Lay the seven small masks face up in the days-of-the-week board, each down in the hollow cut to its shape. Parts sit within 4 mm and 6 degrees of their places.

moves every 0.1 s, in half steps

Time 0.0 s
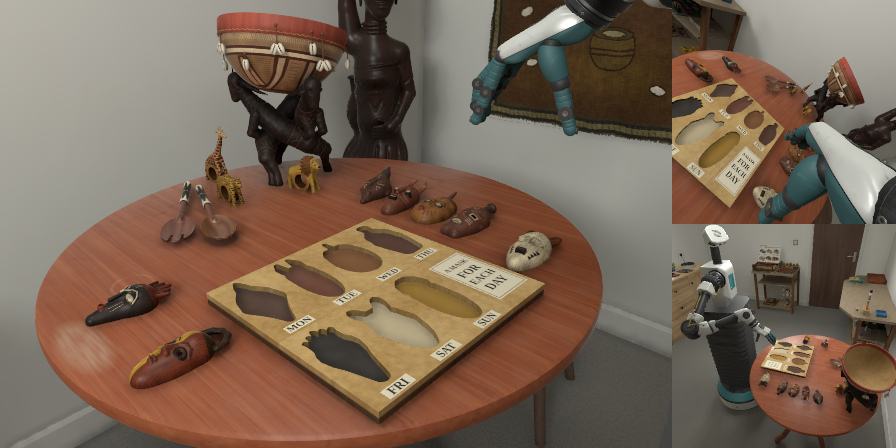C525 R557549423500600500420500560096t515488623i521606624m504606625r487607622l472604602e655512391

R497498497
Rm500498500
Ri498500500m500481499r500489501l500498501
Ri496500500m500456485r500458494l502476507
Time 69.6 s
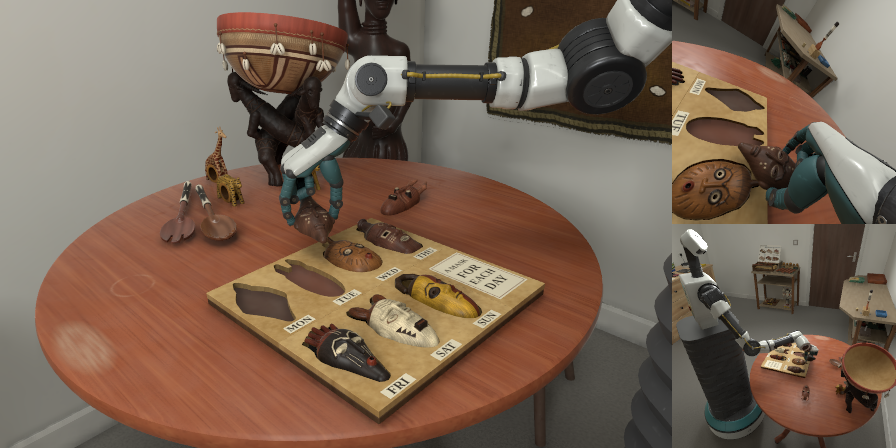C525 R485592449498600499406498467036t515511624i514578625m507545563r490543556l478542551e585537439

R449496378500460500500
R449496378500460500500
R452496386500462500500
R456498399500466500500
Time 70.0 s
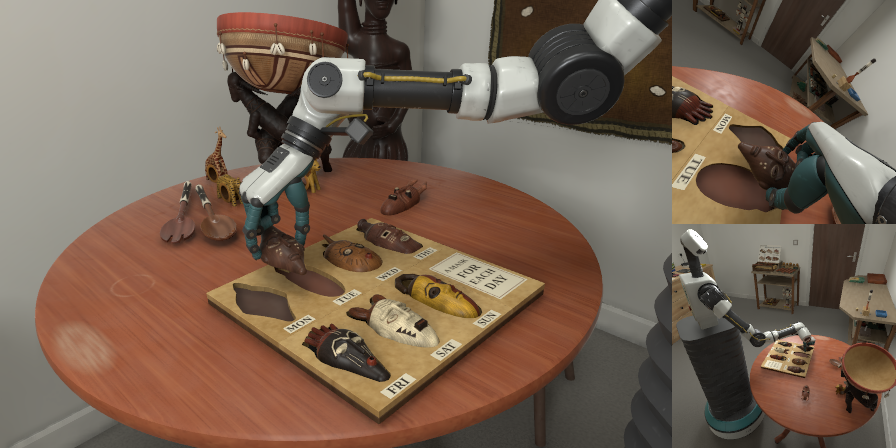C525 R474592425499600499418498442036t515511624i514578625m507545563r490543556l478542551e570535423

R468498422500474500500
R479498448500482500500
R490500472500490500500t500521497
R498502490
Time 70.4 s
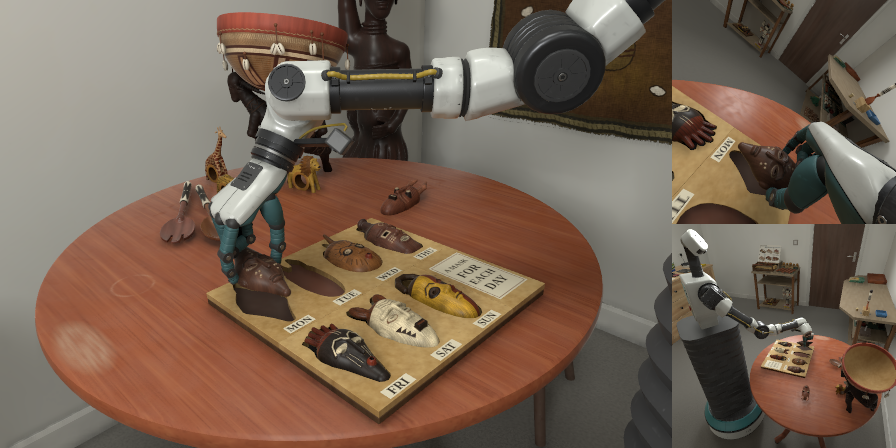C525 R469593413499600499428499431036t515511624i514578625m507545563r490543556l478542551e561529415

R503504497
R504504498
hold
hold
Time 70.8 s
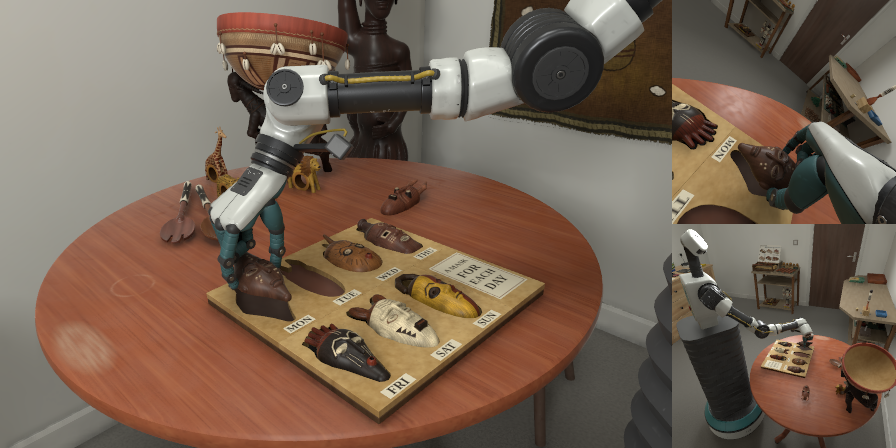C525 R469594413499600499428499431036t514511624i514578625m507545563r490543556l478542551e561529415

hold
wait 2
R503496501
hold
hold
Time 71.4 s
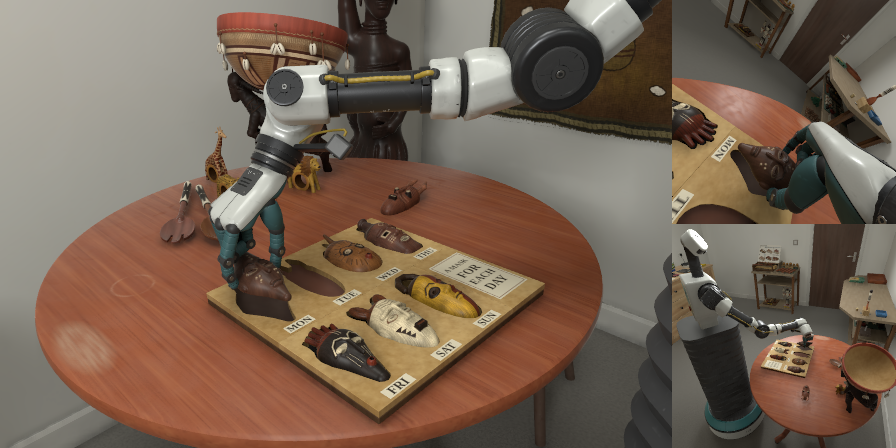C525 R469594413499600499428498431036t514511624i514578625m507545563r490543556l478542551e561529415

R504496498
hold
hold
R502500499
R502508499
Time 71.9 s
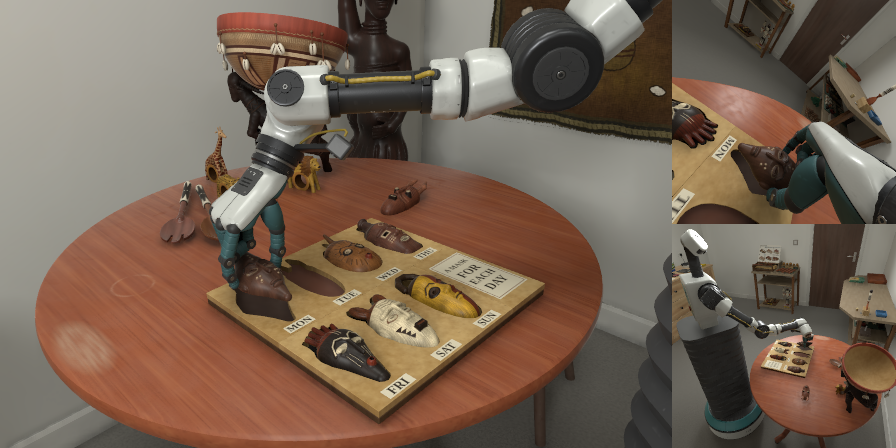C525 R469594413499600499428499431036t514511624i514578625m507545563r490543556l478542551e561529415

R502518499
R502524499
R502524499
R501520497
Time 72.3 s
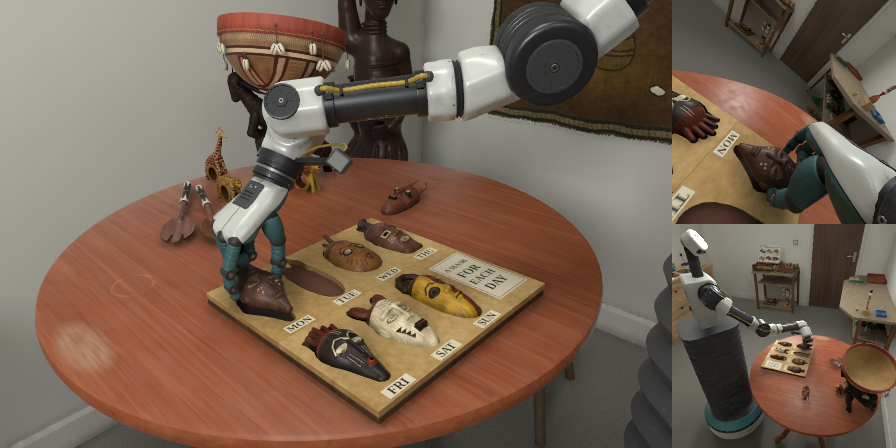C525 R469600413499600499428499431036t514511624i514578625m507545563r490543556l478542551e558527414

R503512497
R501502497
R504498498
hold
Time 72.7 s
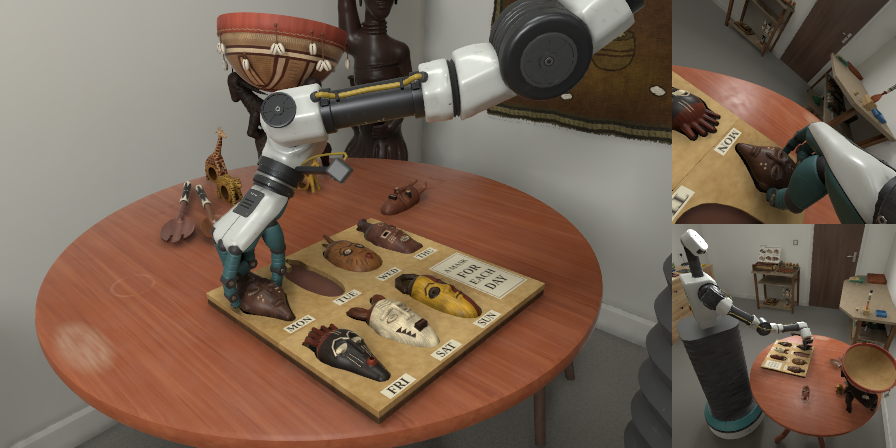C525 R469602413499600499428498431036t514511624i514578625m507545563r490543556l478542551e557526414

hold
hold
Rt500515499i502485498
R502494499t500505500i501495500
Rt500499500i500501500
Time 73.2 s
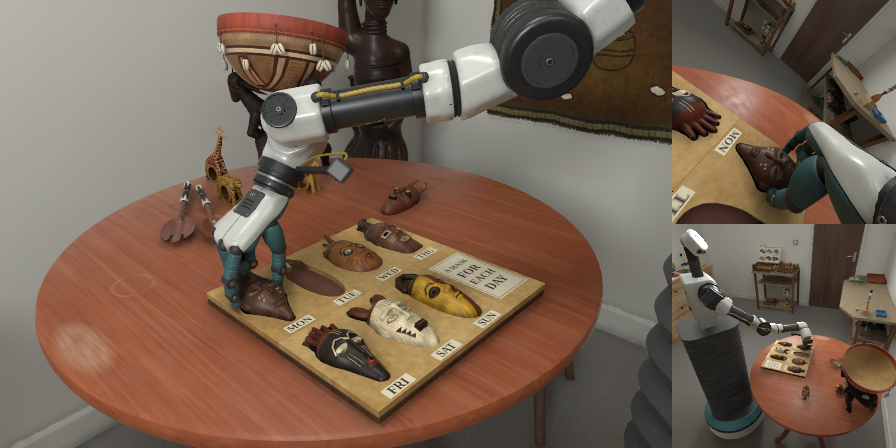C525 R469602413499600499428499431037t514510624i515579626m507545563r490543556l478542551e557526414

R502490499t500497500i499503500
R504480498
R504468498t501500500i500504500m500499504r500498504l500499503
R505456502t501502500m500498507
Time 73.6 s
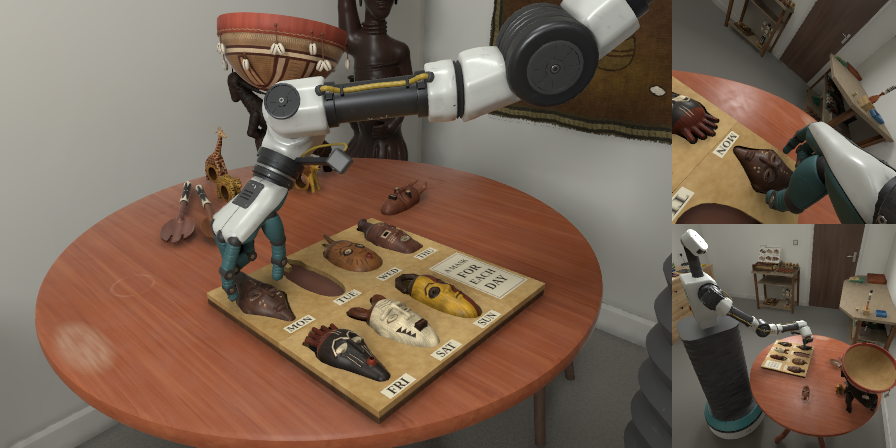C525 R469598413499600499428498431039t514508624i514582626m507544565r490542557l478541552e559527415

R510450509500504500500m500499508r500498507l501498506
R524462529500514500500i501501500m500500507r500500504
R538480553500526500500r500500504l500500503
R556494583500538500500m500500503r500500502l500500502
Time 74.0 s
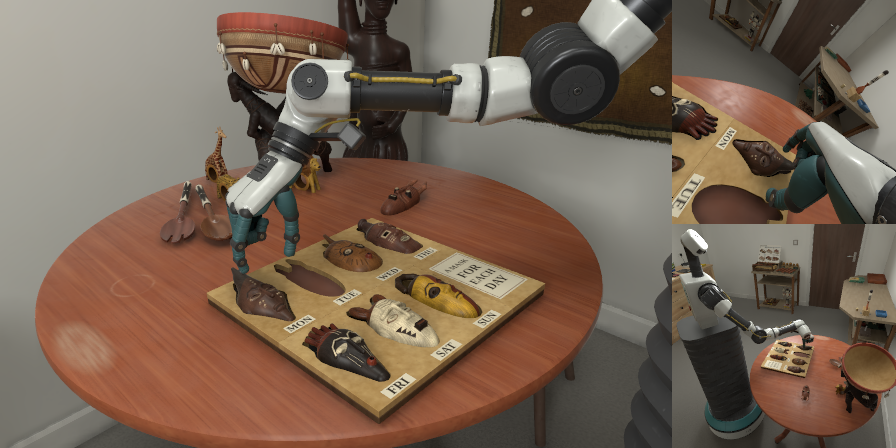C525 R473592419499600499421499438038t515510624i515583626m507544572r490541563l478539557e568534420

R567496599500546500500r500500502
R578496612500552500500r500500502
R578496614500554500500l501500501
R579498616500554500500r500499501
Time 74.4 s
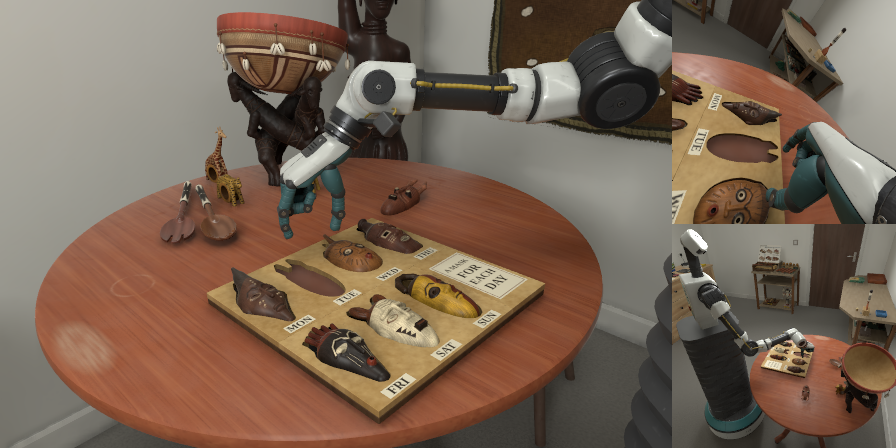C525 R489592444498600500404498473038t515510624i515583626m507544574r490541565l479539559e589540435

R578498614500554500500r500499501
R579496616500554500500l500500501
R578496614500554500500
R578498614500554500500
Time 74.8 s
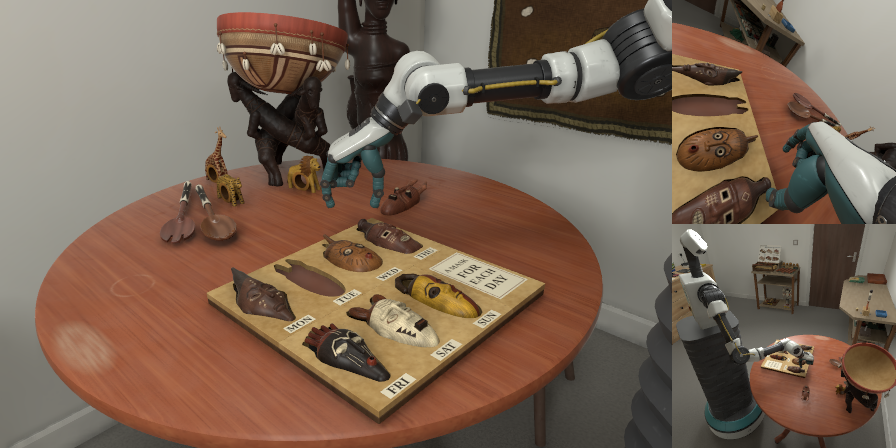C525 R505592468498600500401498510038t515510624i515583626m507544574r490540566l479539560e607535452

R578498612500556500500
R577498615500556500500
R576498613500554500500
R569502603500550500500
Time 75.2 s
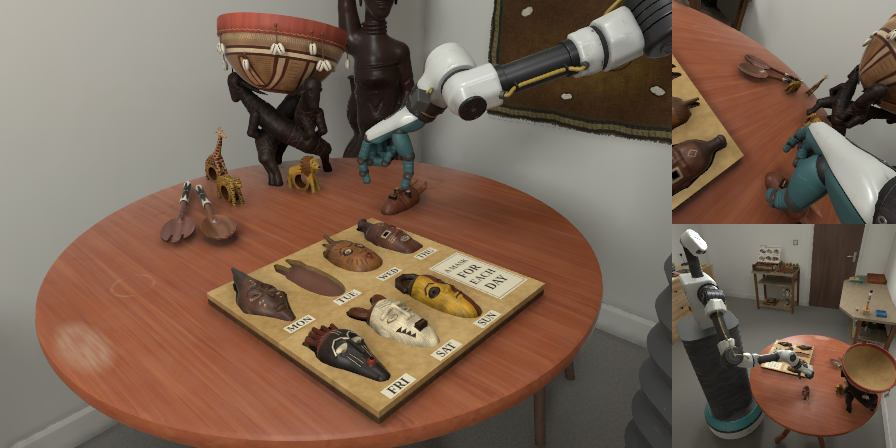C525 R521592491498600501411498546038t515510624i515583626m507544574r490540566l479539560e619523465

R561506589502544499500
R543506564502532499500
R526506539500520500500
R512508517500510500500
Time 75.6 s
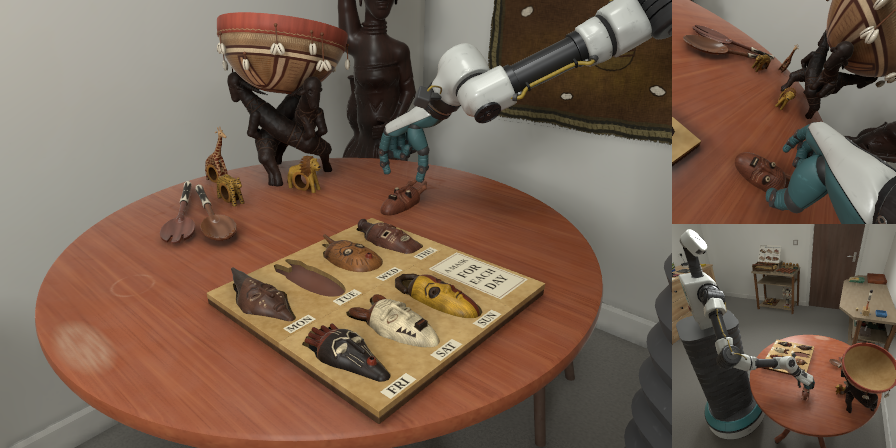C525 R529594503498600501422498563038t515510624i515583626m507544574r490540566l479539560e623517470

R504508505
R501506497
hold
R499500498
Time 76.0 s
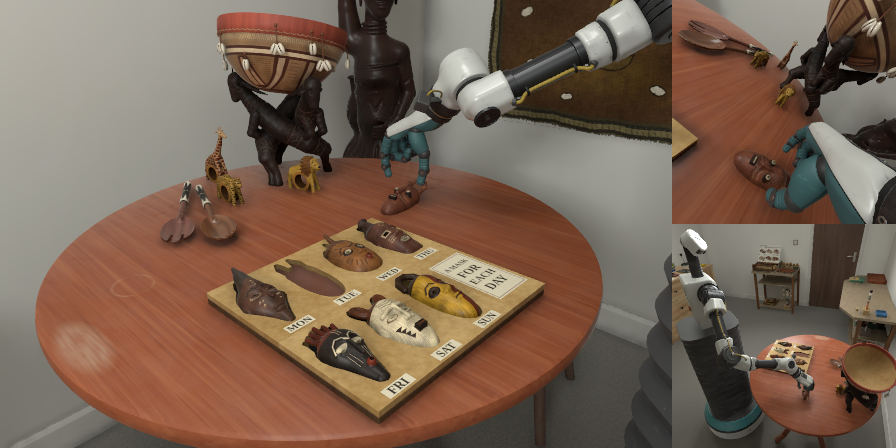C525 R529595504498600501423498564038t515510624i515583626m507544574r490540566l479539560e623519468

R499498498
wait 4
R498496496
hold
hold
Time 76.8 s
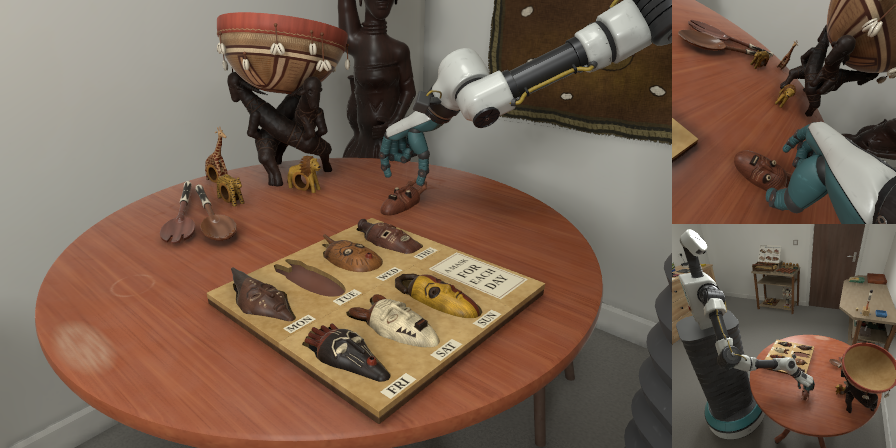C525 R529595503499600501423498564038t515510624i515583626m507544574r490540566l479539560e622519468

hold
R499506498t500502500i500498500
R499516498t501508500i501492500m500500499r500500498l500500499
R500530500t500503500i500497500m499500500r500500499l501500500
R500540500t501510499i501490499m500500498r500500498l500500498
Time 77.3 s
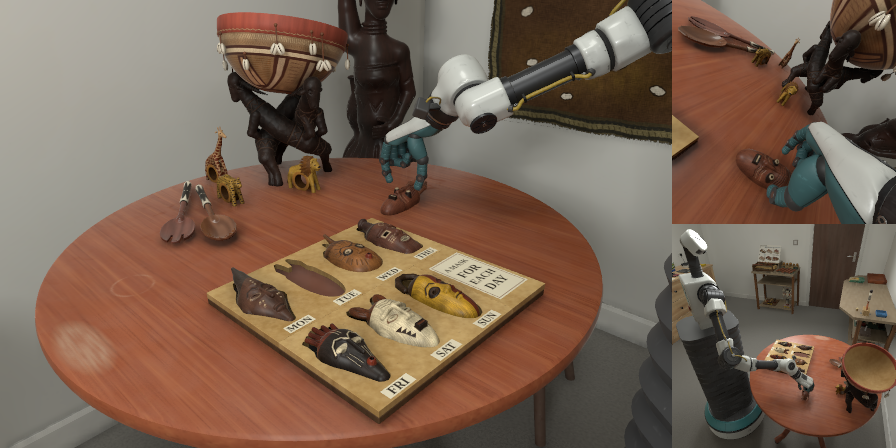C525 R529599504499600501423498563031t515515625i516578626m506544573r490540565l479539559e621523465

R501544497t500498500i499503500m500500501r500500501l500500501
R500538496m500500501
R501522497
R499510498
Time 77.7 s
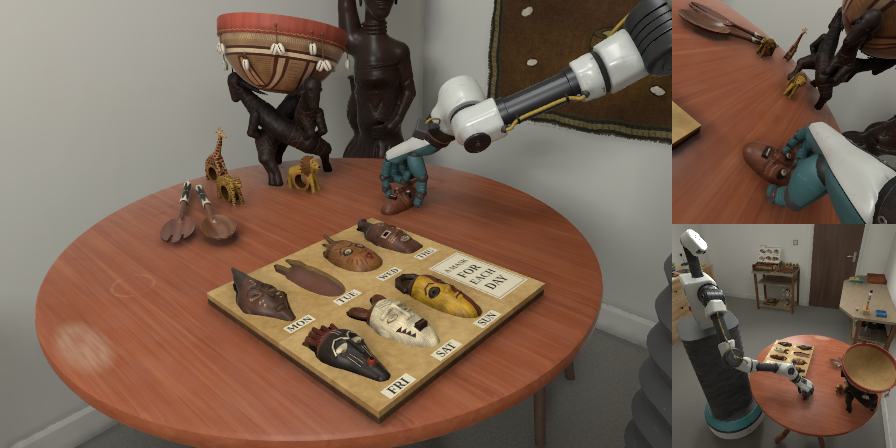C525 R529607504498600501423498563033t515514624i515580626m506544574r490540566l478539560e619529460

Rt500499500
hold
hold
Rt500512500i500488500
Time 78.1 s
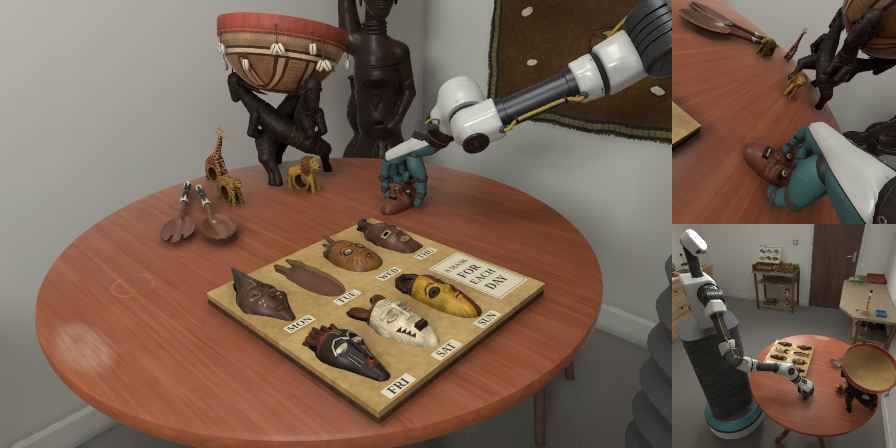C525 R528607504499600501423498563034t515513624i515580626m506544574r490540566l478539560e618529460

hold
Ri500487500
Rt501503499i501496499
Rt501509498i502489497m500500498r500500498l501500498
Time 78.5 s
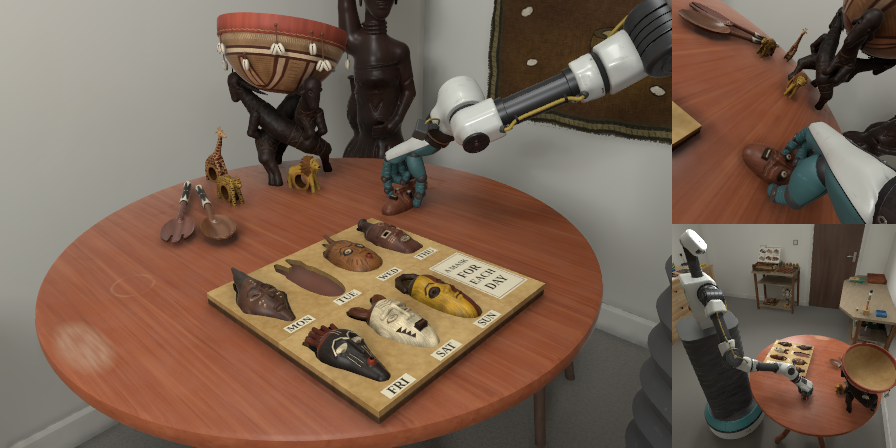C525 R529607504499600501423498563028t515515625i515573626m506544574r490540566l478539560e618529460

Rt502517496i503482495m500500497r500500497
Rt501521496i502481495l501500497
Rm500500497r500500497l501500497
R501494497i502483496m500500497r500500497
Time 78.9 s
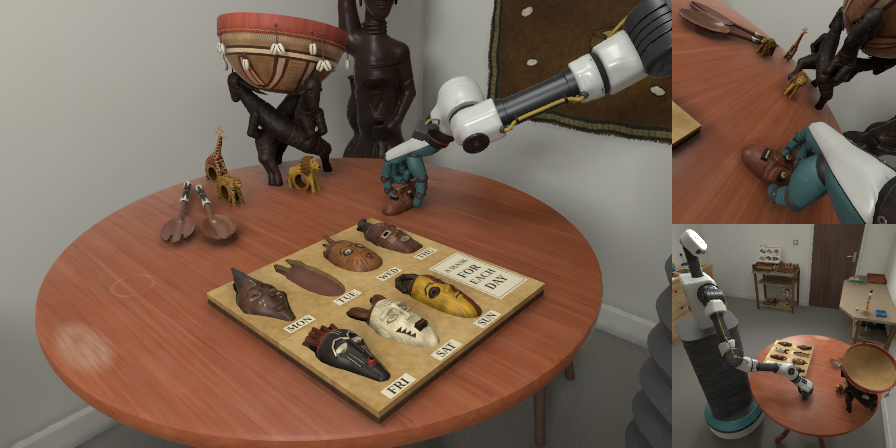C525 R529607503499600501423498563027t515516624i515571625m506544570r490540562l479539556e618529460

R502484499m500500497r500500497l500500498
R498460496503498501500m500500497r500500497l500500498
R493434488503494501500
R484426468500484500500t502520497i502482496m500500497r500501497l500501498
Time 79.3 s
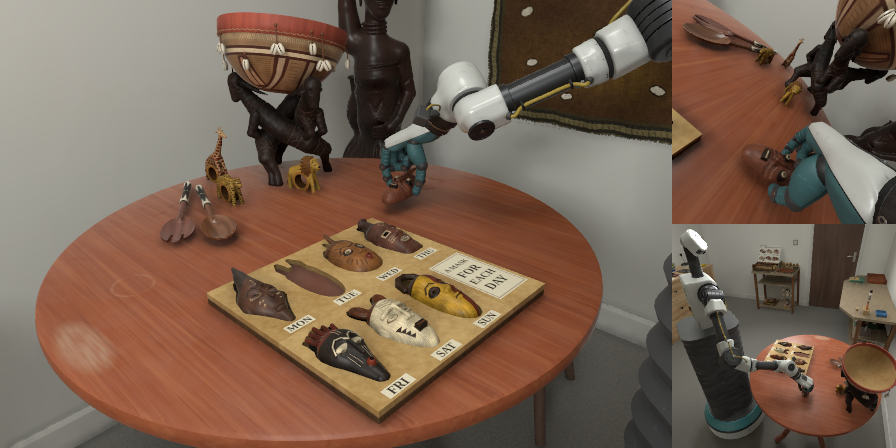C525 R528599502498600502421497561026t514516624i515572625m506544567r490540559l479540554e621524464

R474436446500474500500
R459458422500460500500m500500497l500501498
R449480402499448498500
R438492389499442498500i502481495m500501498r499501499l500501498
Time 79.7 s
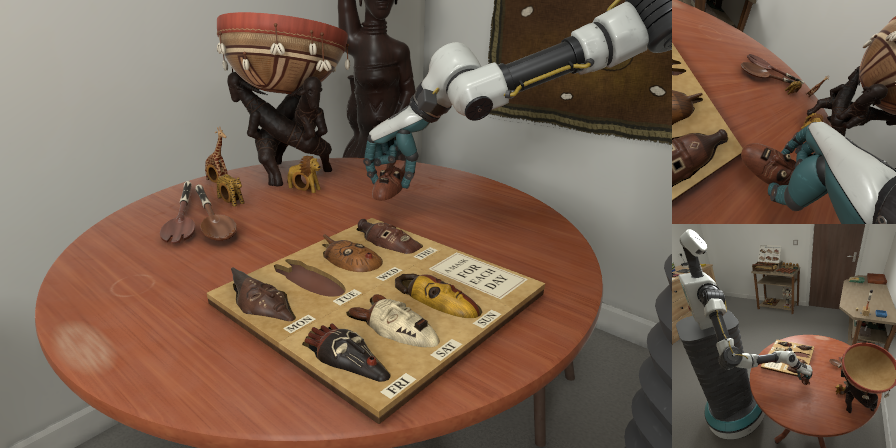C525 R519592486498600501406498535026t515517624i515573625m506544564r490541557l478541552e621521466

R437496386500440500500
R437496386498438501500
R439498385498438501500r500502499
R438496383500438500500
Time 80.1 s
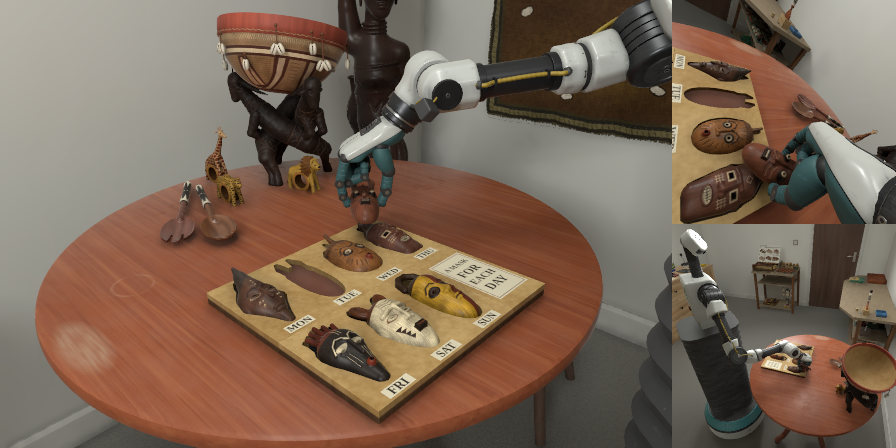C525 R506592463498600500400498493027t515517624i514572625m506545563r490542556l478542551e612532456

R438496383500438500500
R437496386500438500500
R438498388500438500500
R443498394500442500500
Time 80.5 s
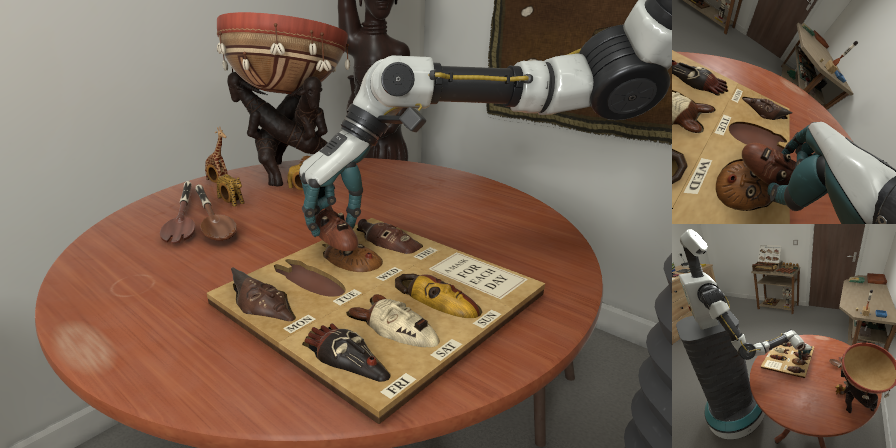C525 R493592440499600499412498452027t515517624i514572625m506545563r490543556l478542551e595539442

R450498406500450500500
R464498428501462502500
R476498450501472502500
R489500474500484500500
